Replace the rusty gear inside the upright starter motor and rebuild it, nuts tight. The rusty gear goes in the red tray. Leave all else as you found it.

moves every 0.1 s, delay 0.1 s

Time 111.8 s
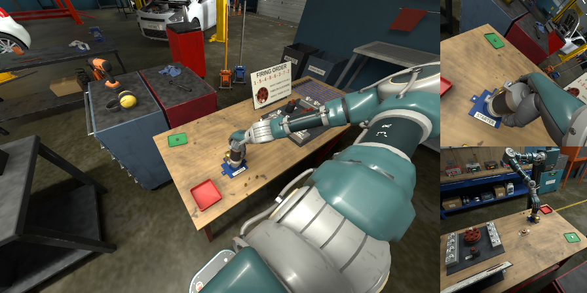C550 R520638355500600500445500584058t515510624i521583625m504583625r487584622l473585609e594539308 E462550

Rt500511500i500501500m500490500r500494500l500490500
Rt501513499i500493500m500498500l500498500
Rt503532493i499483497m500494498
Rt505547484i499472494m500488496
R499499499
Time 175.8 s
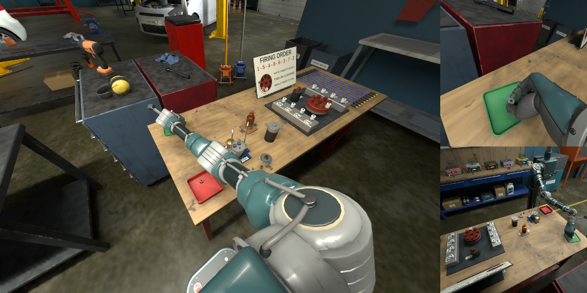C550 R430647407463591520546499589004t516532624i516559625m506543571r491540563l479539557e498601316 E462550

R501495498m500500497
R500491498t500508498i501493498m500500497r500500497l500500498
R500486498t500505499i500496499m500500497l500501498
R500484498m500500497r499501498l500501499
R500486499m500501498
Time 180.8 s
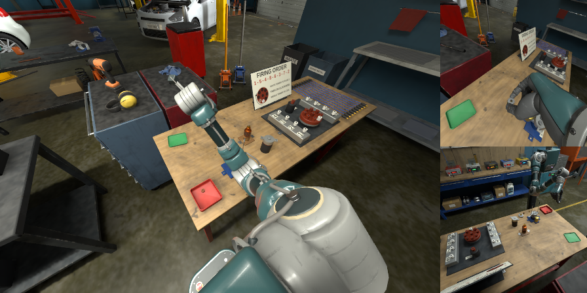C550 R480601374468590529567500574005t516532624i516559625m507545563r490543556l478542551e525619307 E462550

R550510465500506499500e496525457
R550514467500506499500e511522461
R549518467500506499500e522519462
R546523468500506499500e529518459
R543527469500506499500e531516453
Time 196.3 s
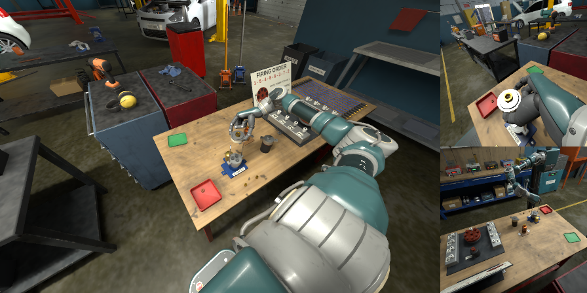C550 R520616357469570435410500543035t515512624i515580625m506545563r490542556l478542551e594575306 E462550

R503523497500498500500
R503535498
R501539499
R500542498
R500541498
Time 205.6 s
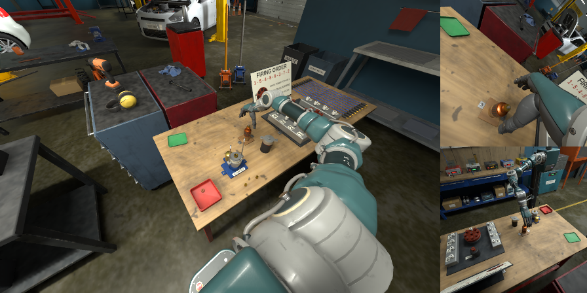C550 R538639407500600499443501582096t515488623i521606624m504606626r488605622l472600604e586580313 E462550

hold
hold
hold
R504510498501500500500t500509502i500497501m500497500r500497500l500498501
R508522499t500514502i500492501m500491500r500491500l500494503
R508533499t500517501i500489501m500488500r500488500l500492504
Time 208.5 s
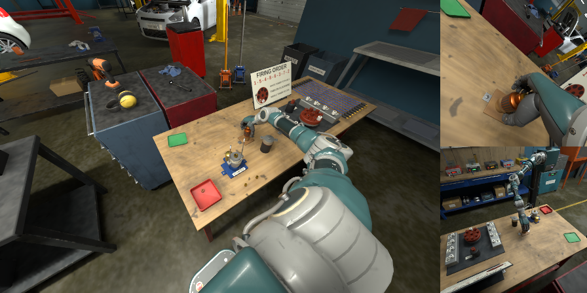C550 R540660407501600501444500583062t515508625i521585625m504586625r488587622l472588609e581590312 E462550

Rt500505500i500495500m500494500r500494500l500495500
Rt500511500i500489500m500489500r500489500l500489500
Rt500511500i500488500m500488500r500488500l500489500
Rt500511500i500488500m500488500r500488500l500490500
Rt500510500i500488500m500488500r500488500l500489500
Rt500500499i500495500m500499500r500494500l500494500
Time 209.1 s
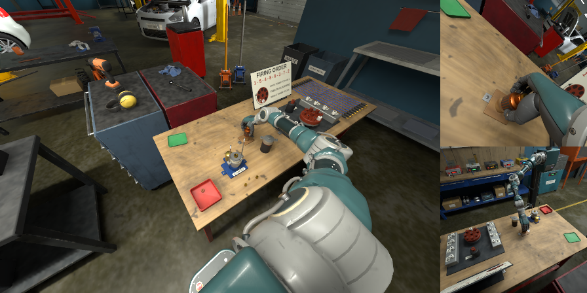C550 R540660407501600501444500583040t515519625i521573626m504574626r488574622l472575610e581590312 E462550

Rt501518495i499492497m500495497
Rt504538486i499484494m500491495
Rt504541485i499481494m500489496
Rt503535488m500486496
R500497498i499479494m501485496r500497500l500498500
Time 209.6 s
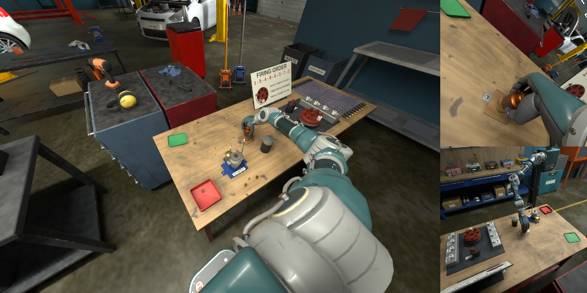C550 R540660407501600500444500583035t516523624i521571625m504574625r488568622l472569610e581590312 E462550

R500494498
R499491499
R499489499t503536486i500477493m501484495r500494498
R499486498t504541483i499475492m501483494r500494498
R499484497t504545479i499473490m501481493r500494498
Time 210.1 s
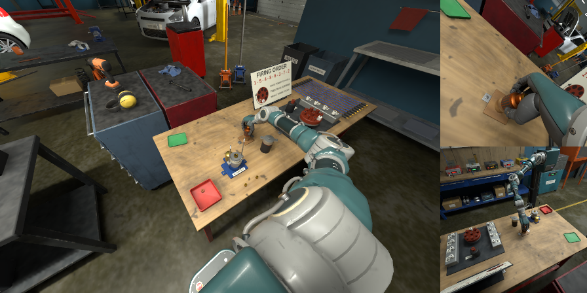C550 R540659406501600500444500583035t516523624i521571625m504574626r488566622l472568610e582589311 E462550

R499480498t504547477i499472489e503490503
R499477498r501497499e504488503
R499471498e505487502
R498464496i496475491m501480493r501496499e507485502
R497454494500499501500r501494498e511477500
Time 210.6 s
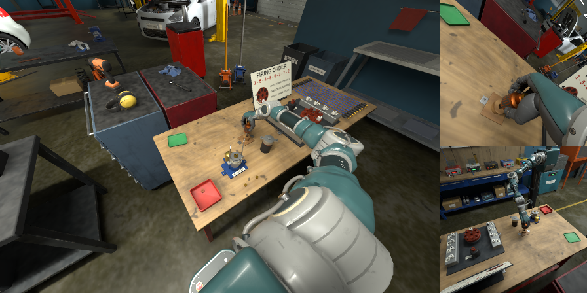C550 R540650406501600500444500583032t516524624i525568625m504574626r487565621l472567610e585584311 E462550

R495446490
R494442485
R491441480
R489444475
R485447469
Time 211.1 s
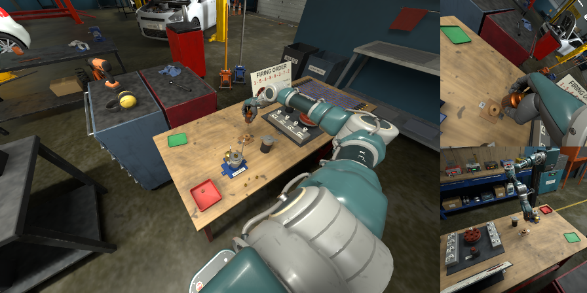C550 R538626401500600500444500583032t516524624i524568625m503574626r487565621l472567610e593566310 E462550

R483454463i496474490m502479492
R481459457
R481468452
R481476449
R481488446499500500500
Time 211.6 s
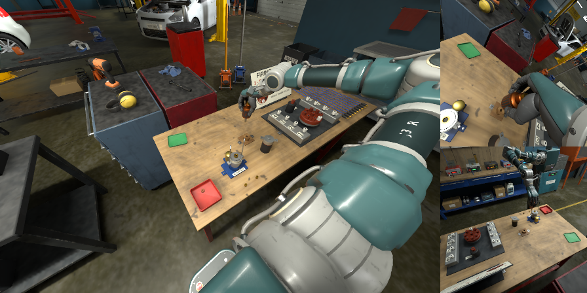C550 R530605384500600501444499583033t516524624i524568625m504574626r487565621l472567610e595528303 E462550

R479497446
R479511448
R481524453499500500500
R486537463
R493544478
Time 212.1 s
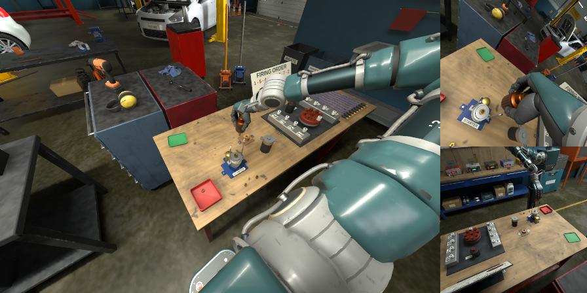C550 R521606359500600500444500583033t516524624i524568625m504574626r487565621l472567610e594516297 E462550

R498544491
R500538497
R500529498
R500522497
R500513498
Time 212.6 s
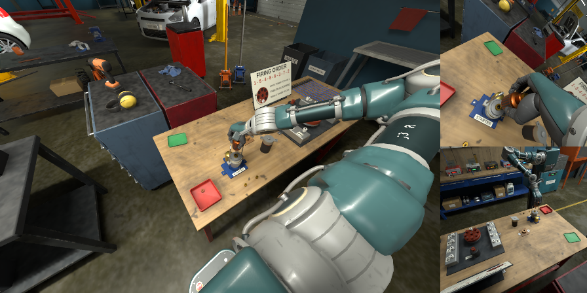C550 R518626353499600500444500583033t516524624i524568625m504574626r487565621l472567610e597534303 E462550

R500506498t504546478i496473490
hold
hold
hold
R500498499501500499500
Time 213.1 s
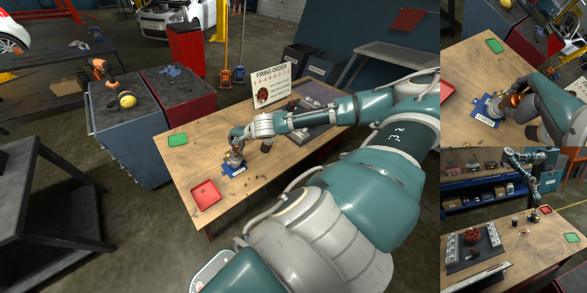C550 R518631353499600500444500583032t516523624i525568625m504574626r487565621l472567610e597538304 E462550

R501500500
R501501500502500499500
R501502500502500499500i495473489
R500502499
R500503499
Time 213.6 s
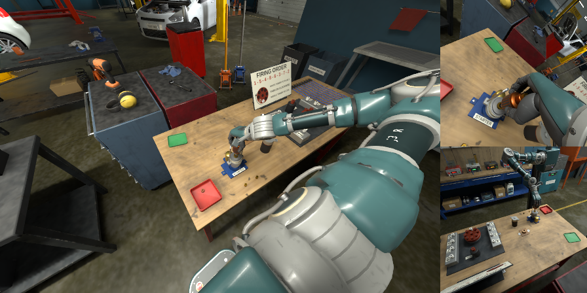C550 R519632354501600502444499583033t516523624i523568625m504574626r487565621l472567610e597539304 E462550

R500503499i498474490
R500503498
R500504498
R500506498
R501508499
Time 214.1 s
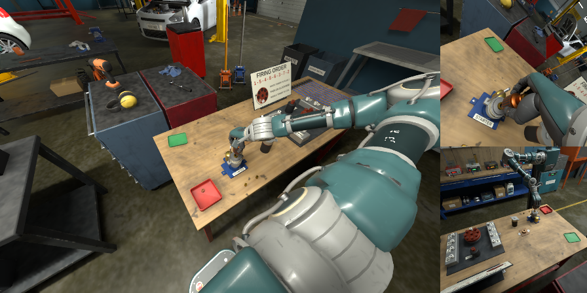C550 R518633355501600503444498583032t517523624i518569625m505572625r487564621l472567610e597541305 E462550

R502509499t501546478i502475491r502494499
R502511499
R502513499
R502514499t504547477i500475491m499484495r500494498
R503516499499501499500
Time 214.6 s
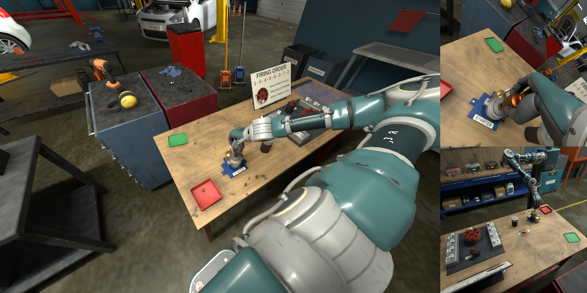C550 R518634356500600503443497582032t518523624i521568625m505572625r488565622l472567610e598542307 E462550

R503517499
R503514499t498540478i498479491m501478493r502489496l500498500
R500507498t500521488i499480492m501490498r501496499
R499504496t500517491i501481493m501495500
Rt496479509i504505503m500510505r500506503
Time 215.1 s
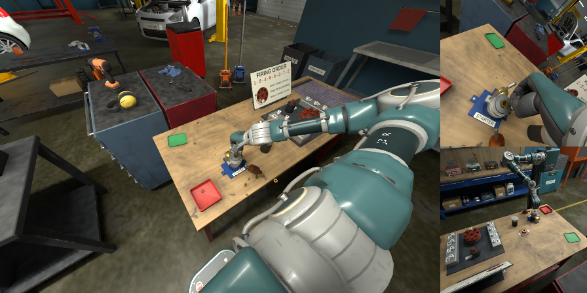C550 R519640354501600502444499583000t519552615i517558623m504552620r488557619l472566610e597545306 E462550

R499500498m499512506
Ri498504501
hold
hold
hold
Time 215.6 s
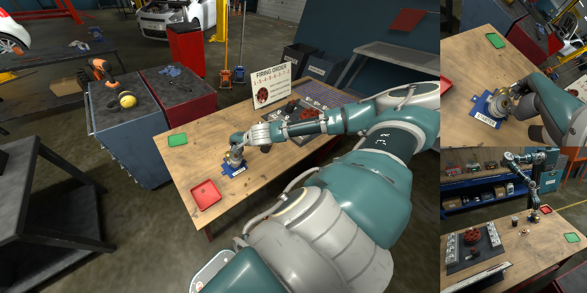C550 R519640354501600502444499583016t515532624i521562625m504563626r488563621l472566610e597546306 E462550

hold
hold
hold
hold
hold
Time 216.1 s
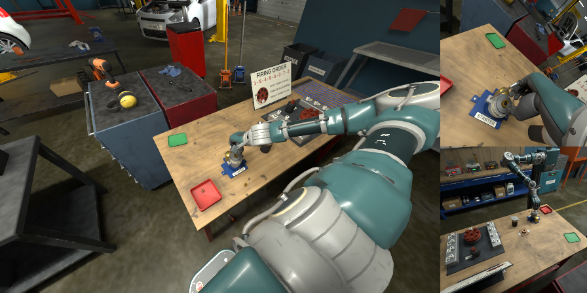C550 R519640354501600502444499583016t515531624i521562625m504563626r488563621l472566610e597546306 E462550

hold
hold
hold
hold
hold
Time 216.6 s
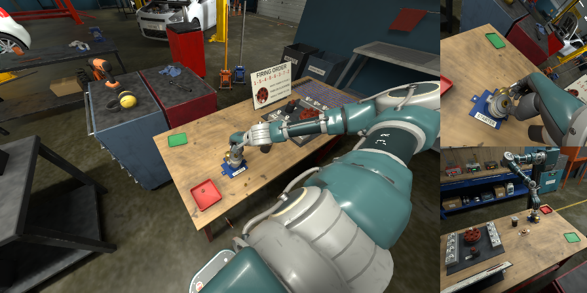C550 R519640354501600502444499583016t515531624i521562625m504563626r488563621l472566610e597546306 E462550

hold
hold
hold
hold
hold
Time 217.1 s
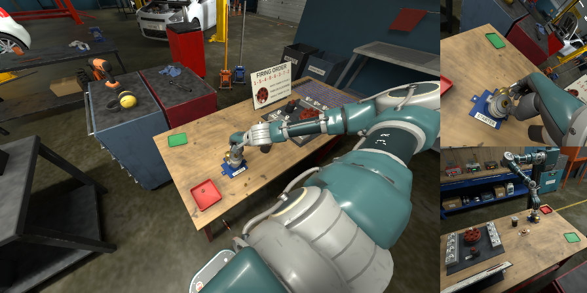C550 R519640354501600502444499583016t515531624i521562625m504563626r488563621l472566610e597546306 E462550

hold
hold
hold
hold
hold
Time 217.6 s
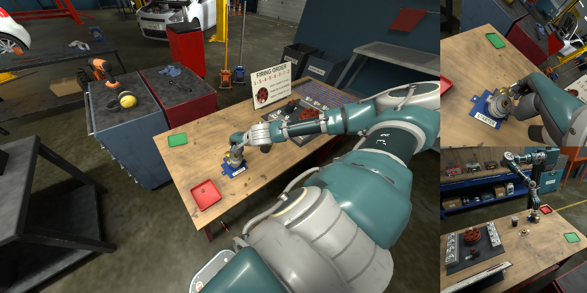C550 R519640354501600502444499583016t515531624i521562625m504563626r488563621l472566610e597546306 E462550

hold
hold
hold
hold
hold
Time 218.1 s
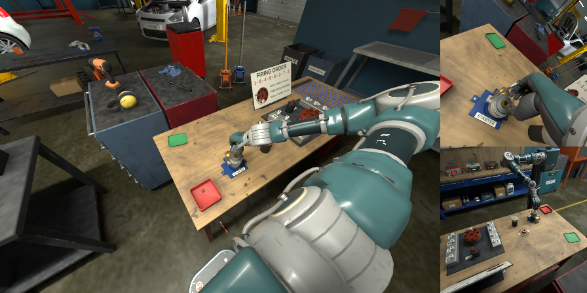C550 R519640354501600502444499583016t515531624i521562625m504563626r488563621l472566610e597546306 E462550

hold
hold
R500498498t500499500i500502500r500501500l500501500
R500490498t500493500i500507500m500506499r500507500l500506500
R499481498i500507500m500507499r500507500l500507500
R499474499m500506500
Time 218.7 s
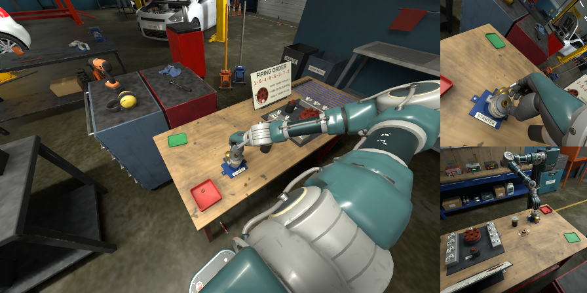C550 R519639354501600502444499583020t515530624i521564625m504564625r488565621l472567610e597545306 E462550

R499472498
R499466498
R500460498
R504457496
R511460491
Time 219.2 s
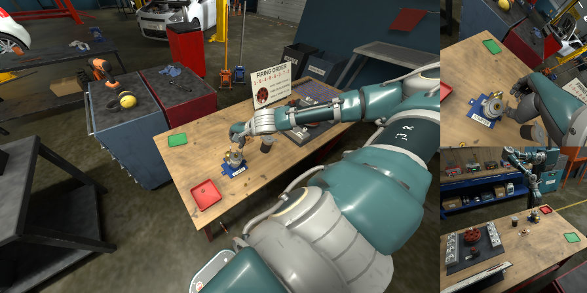C550 R519624354501600502444499583030t515524624i521569625m504570625r488570621l472572610e597533302 E462550

R527472482500502500500
R543486475500505500500
R551495470500508501500
R553499469500511501500
R552501469500515500500
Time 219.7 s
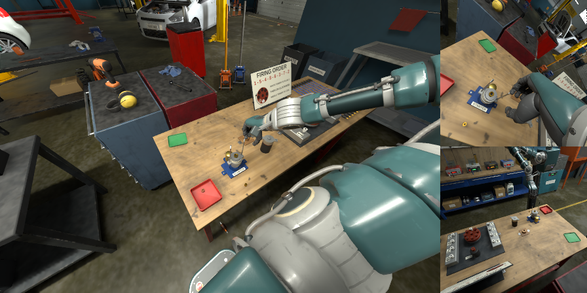C550 R534612346501600502449499586030t515524624i521569625m504570625r488570621l472573610e598512284 E462550

R551502469499518500500
R551502469499521500500
R551502469499524500500
R551503469499527500500
R548504471499529500500
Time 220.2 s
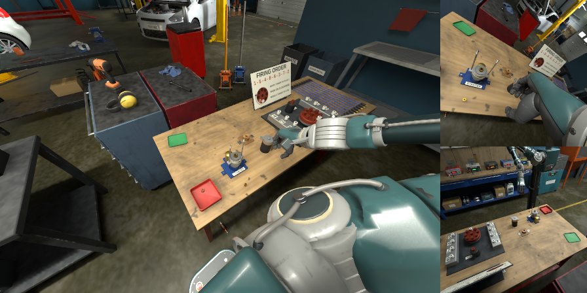C550 R560613332500600502479498598030t515524624i521569625m504570625r488570621l472573610e604510256 E462550

R537503478499524499500
R524502486499517499500e494492489
R516501492499513499500e484472514
R514501493500512499500e473455535
R514501492500512499500e465451546
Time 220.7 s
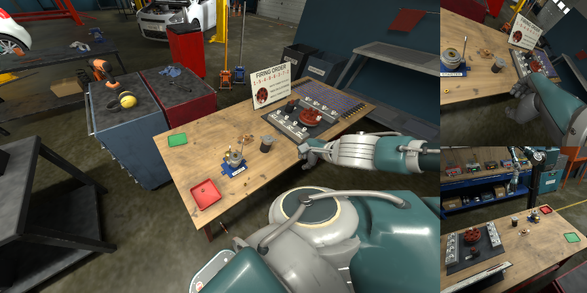C550 R577614322500600501516499599030t515524624i521569625m504570625r488570621l472573610e601508244 E462550

R514501490499512499500e463458550
R522502487500520500500e464469548
R532502482501529501500e473481538
R541503477501538501500e486492523
R546504474501544501500e498500511
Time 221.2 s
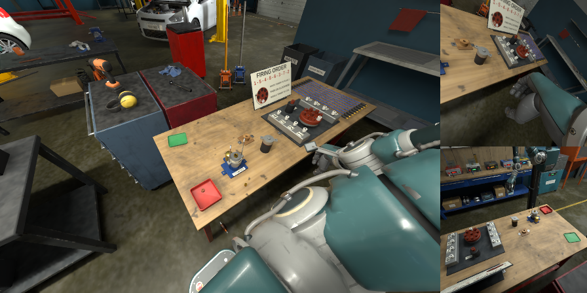C550 R588615315501600500545500589030t515524624i521569625m504570625r488570621l472573610e585489265 E462550

R546505472501548501500e503505509
R544506473501549500500e506507509
R539506477500546500500e506508513
R530507482500539501500e503508519
R520506488500529501500
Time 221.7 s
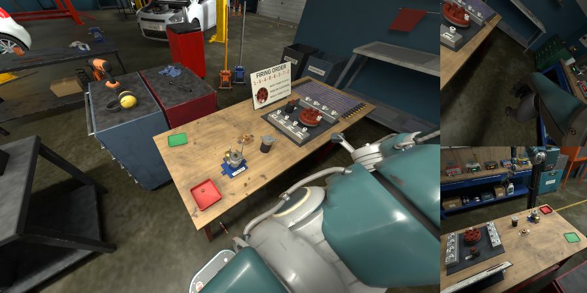C550 R611618303500600500595500531030t515524624i521569625m504570625r488570621l472573610e585491269 E462550

R508504494500515500500
hold
hold
hold
hold
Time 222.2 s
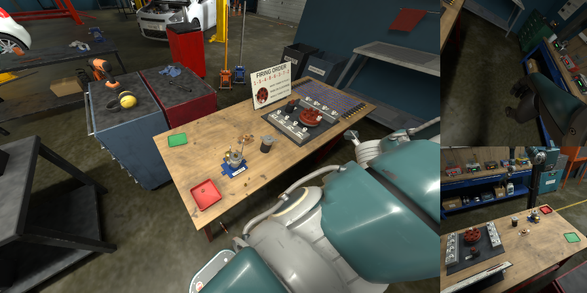C550 R616620299500600500600500506030t515524624i521569625m504570625r488570621l472573610e585492273 E462550

hold
R499500501
R499501501
hold
hold
hold
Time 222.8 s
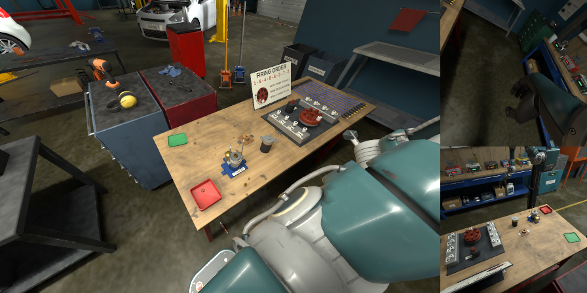C550 R616620300500600500600500506030t515524624i521569625m504570625r488570621l472573610e586492274 E462550

B498500500
B492500500
B481500500
B468500500
B457500499
B450500499
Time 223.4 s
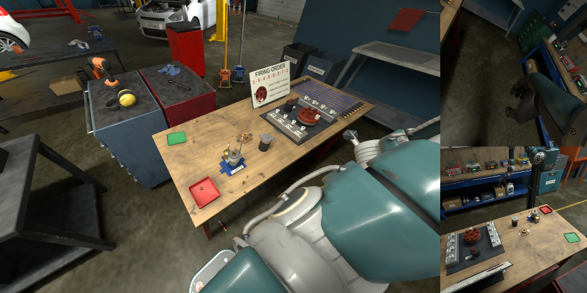C550 R617620299500600500600500506030t515524624i521569625m504570625r488570621l472573610e587492272 E462550

B446500499
B445500500
B446500500
B450500500
B457500500
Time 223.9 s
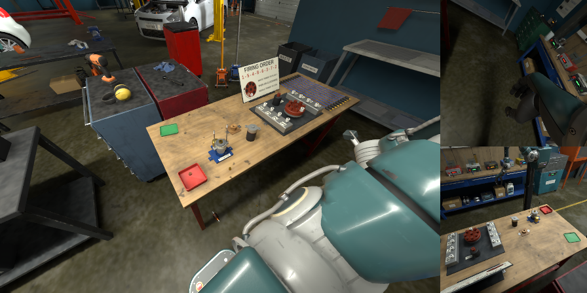C550 R616620300500600500600500506030t515524624i521569625m504570625r488570621l472573610e585492274 E462550

B466500500
B477500500
B489500500
hold
hold
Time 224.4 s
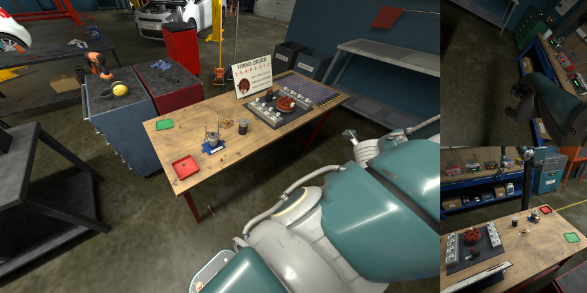C550 R616620301500600500600500506030t515524624i521569625m504570625r488570621l472573610e585492275 E462550

hold
hold
hold
hold
hold
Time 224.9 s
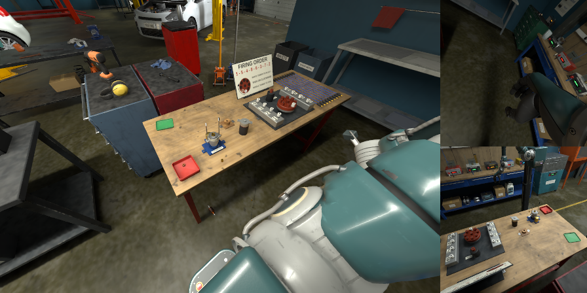C550 R616620300500600500600500506030t515524624i521569625m504570625r488570621l472573610e586492274 E462550

hold
hold
R499501500
R499504499e501505502
R499507499e500509502
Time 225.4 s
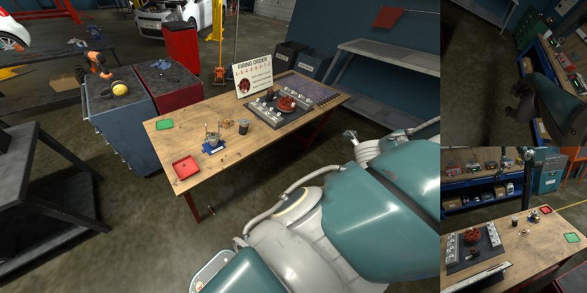C550 R616620300500600500600500506030t515524624i521569625m504570625r488570621l472573610e586492274 E462550

R498511499e500513502
R498514500e500516502
R499518500e500519502
R499520500e500522502
R499523499e502525502
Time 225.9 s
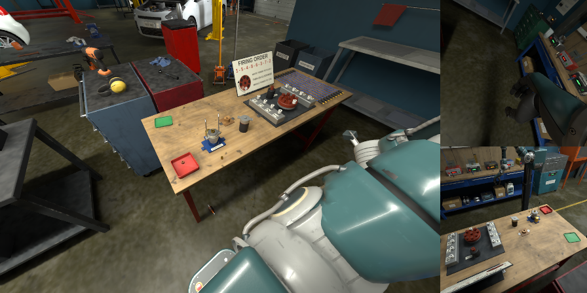C550 R616620300500600500600500506030t515524624i521569625m504570625r488570621l472573610e586491274 E462550

R498526499e505528502
R499527499e506529503
R499524500e503525503
R499522500e501524502
R499522500e500524502
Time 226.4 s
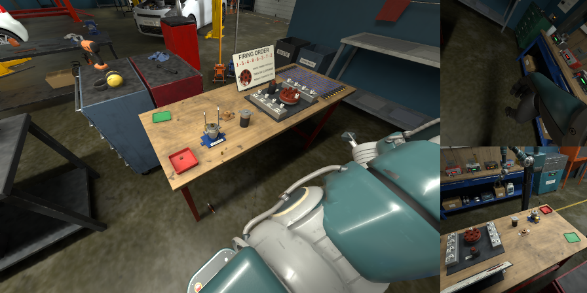C550 R616622300500600500600500506030t515524624i521569625m504570625r488570621l472573610e587493274 E462550

R499522499e500524502
R499522499e500524502
R499522499e501524502
R499521500e501523502
R499520500e500522502
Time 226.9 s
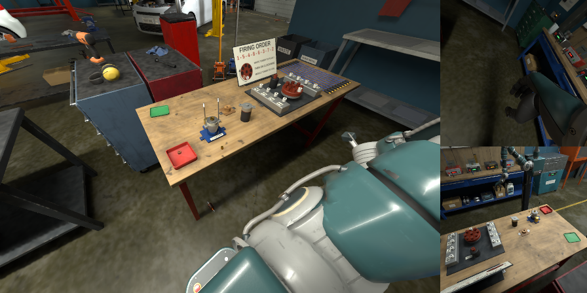C550 R616622300500600500600500506030t515524624i521569625m504570625r488570621l472573610e587493274 E462550

R499520500e500522501
R499522499e501524502
R499522499e501524502
R499522499e501524502
R499521500e500523501
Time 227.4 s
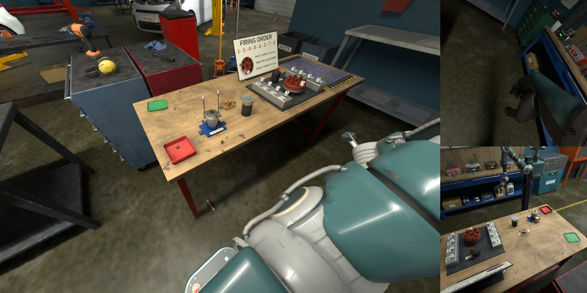C550 R616622300500600500600500506030t515524624i521569625m504570625r488570621l472573610e587493274 E462550

R498523500e501524502
R498522500e501524502
R499522499e501523502
R499521499e500523501
R499523500e501525502
